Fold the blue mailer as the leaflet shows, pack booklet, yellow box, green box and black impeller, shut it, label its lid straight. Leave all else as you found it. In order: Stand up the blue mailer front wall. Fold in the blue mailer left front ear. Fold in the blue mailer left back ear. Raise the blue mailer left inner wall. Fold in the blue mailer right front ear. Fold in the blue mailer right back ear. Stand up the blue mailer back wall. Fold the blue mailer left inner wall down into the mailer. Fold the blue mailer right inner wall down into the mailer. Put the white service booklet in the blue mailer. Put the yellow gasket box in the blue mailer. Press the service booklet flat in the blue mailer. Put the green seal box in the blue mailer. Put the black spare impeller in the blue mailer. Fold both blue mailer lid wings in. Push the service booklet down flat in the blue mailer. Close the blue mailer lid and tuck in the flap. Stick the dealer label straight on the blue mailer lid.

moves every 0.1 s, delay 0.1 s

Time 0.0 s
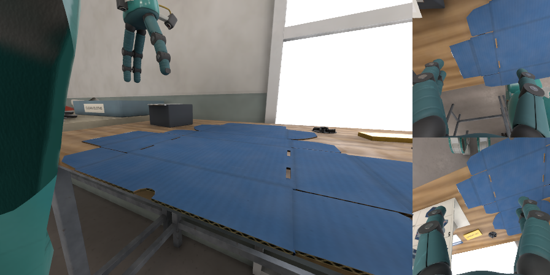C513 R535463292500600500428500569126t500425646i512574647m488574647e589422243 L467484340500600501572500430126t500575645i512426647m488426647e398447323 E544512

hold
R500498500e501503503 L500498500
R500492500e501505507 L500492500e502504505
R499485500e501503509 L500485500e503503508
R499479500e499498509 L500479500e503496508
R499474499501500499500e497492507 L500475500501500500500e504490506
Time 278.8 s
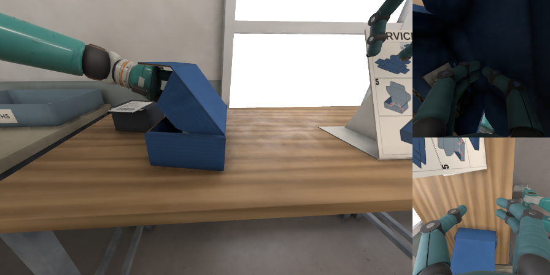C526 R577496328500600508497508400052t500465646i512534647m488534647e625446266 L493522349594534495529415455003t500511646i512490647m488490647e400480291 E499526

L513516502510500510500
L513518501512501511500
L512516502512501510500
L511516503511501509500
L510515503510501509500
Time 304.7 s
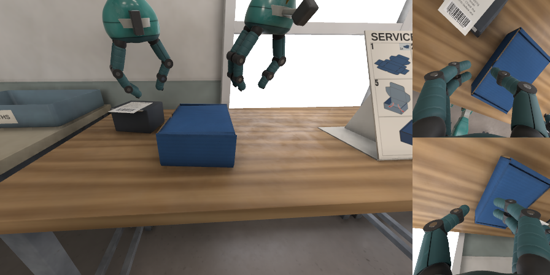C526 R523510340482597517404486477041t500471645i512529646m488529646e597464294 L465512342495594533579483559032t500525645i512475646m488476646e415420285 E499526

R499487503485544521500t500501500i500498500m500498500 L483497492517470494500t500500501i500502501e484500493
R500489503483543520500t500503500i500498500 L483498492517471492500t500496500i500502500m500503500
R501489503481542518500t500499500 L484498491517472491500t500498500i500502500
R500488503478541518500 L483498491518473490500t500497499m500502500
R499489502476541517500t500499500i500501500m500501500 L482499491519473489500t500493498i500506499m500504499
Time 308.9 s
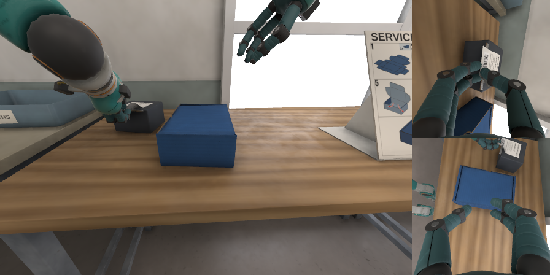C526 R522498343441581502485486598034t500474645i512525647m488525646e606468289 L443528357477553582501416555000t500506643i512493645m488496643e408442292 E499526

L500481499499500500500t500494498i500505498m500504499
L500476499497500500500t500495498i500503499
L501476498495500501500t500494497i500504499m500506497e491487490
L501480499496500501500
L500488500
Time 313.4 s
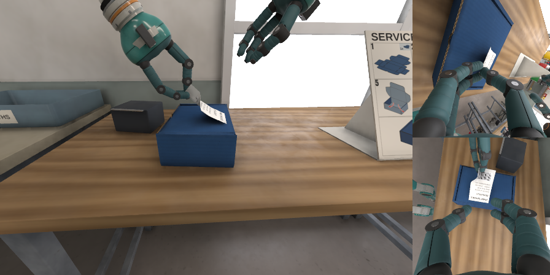C526 R522498343441581503485486598034t500474645i512525647m488525646e606468289 L487515342554581522575442531000t500505644i512495646m488496645e398444287 E499526

R482520501500500490500 L496507501500500499500
R475527501499500485500 L495510501e498504500
R472531501499500483500 L494511501e497503499
R472530500500500484500 L495509501500501499500e498505500
R478527500500500488500 L496508500e498505500
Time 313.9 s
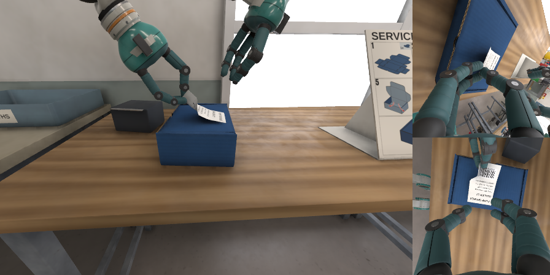C526 R510511343461592501482491598034t500474645i512525647m488525646e590468298 L485519342555581522574441531000t500505644i512495646m488496645e397446287 E499526

R485524500500500493500 L497507500e499503500
R491521501500500497500 Le499503500
R494518501
R496518500
R496516500
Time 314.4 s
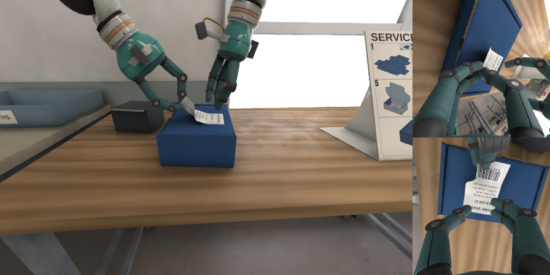C526 R504523343470595501481493598034t500474645i512525647m488525646e583472300 L484521342555580521574441531000t500505644i512495646m488496645e396448287 E499526

R497511500
R498507500
hold
hold
hold
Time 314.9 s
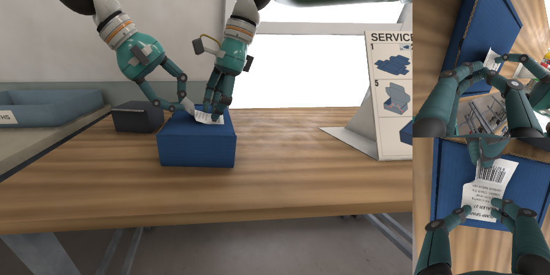C526 R503528343470595501481493598034t500474645i512525647m488525646e582474300 L484521342555580521574441531000t500505644i512495646m488496645e396448287 E499526

R500502500
R500504500
R500507500
R500508500t500500501
R501509500
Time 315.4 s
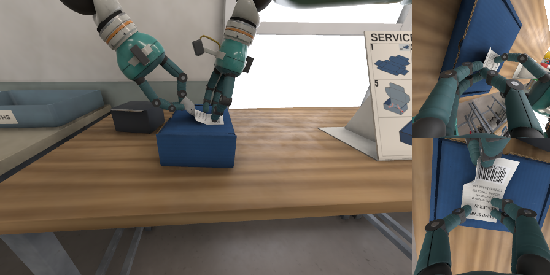C526 R503528343470595501481493598034t500474645i512525647m488525646e582475300 L484521343555580522574440531000t500505644i512495646m488496645e396448287 E499526

Rm500500501
R501510501
hold
hold
Rt500499502
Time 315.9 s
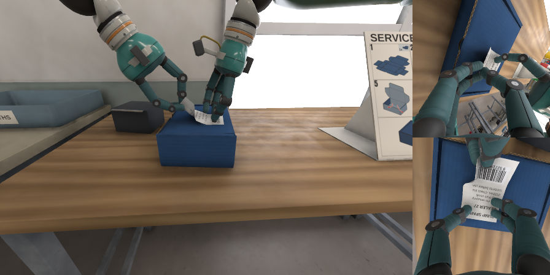C526 R503528343470595501481493598034t500474645i512525647m488525646e582475301 L484521343555580522574440531000t500505644i512495646m488496645e396448287 E499526

hold
hold
R500510500 Lt500490495i500506498m500510495
Lt500489494i500507497m500512494
Rt500498501 Lt500487493i500508496m500513493
Lt500493497i500504498m500507497
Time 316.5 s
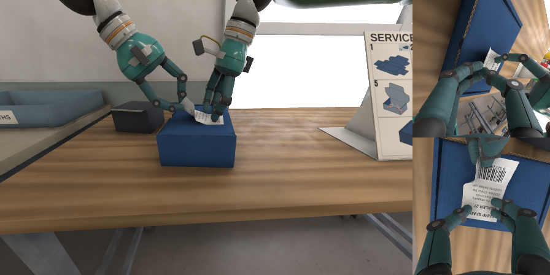C526 R503528343470595501481493598033t500475646i512525647m488525647e582475301 L484521342555580522574441531000t500505644i512495646m488496645e396448287 E499526

Lt500501500i500499500m500499500
Lt500502500i500498500m500498500
L500500501501501500500t500503500i500497500m500497500
L500500501t500504500i500496500m500496500
L501499502t500508501i500491500m500490501
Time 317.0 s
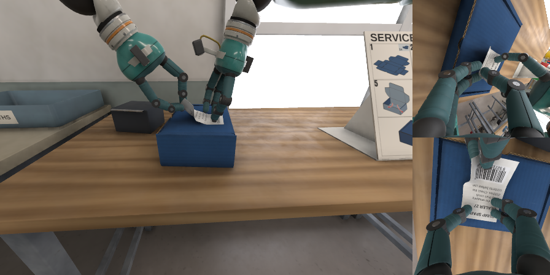C526 R503528343470595501481493598033t500474646i512525647m488525647e582475301 L484521342556580522575440529000t500508644i512492646m488494645e396448287 E499526

Rt500497501 Lt500508501m500488501
L502498502t500507501i500494501m500488502
L502498502i500497501m500490502
L502498503499499500500i500498500m500493501
L502498503t500501500i500499500
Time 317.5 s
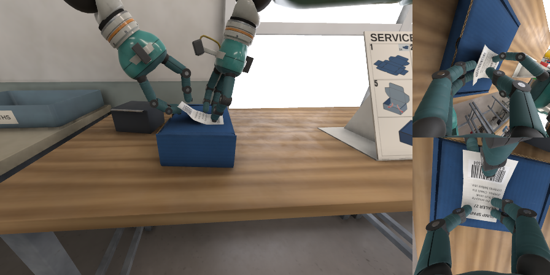C526 R503528343470595501481493598034t500474645i512525647m488525647e582475301 L485520343555580522574440530019t500517645i512483647m488479647e397447288 E499526

Rt500497501m500501500 Lm500499500
Lm500501500
L500500501m500503500
L499500501m500503500
L498499501m500504500
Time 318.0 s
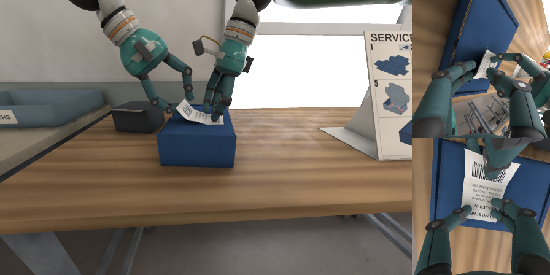C526 R503528343470595501481493598034t500474645i512525647m488525646e582475301 L485519343555580522574441531019t500518645i512483647m488479647e397447288 E499526

L497499501m500504500
L497499501
L496499501
L496499501m500501499
L495499500
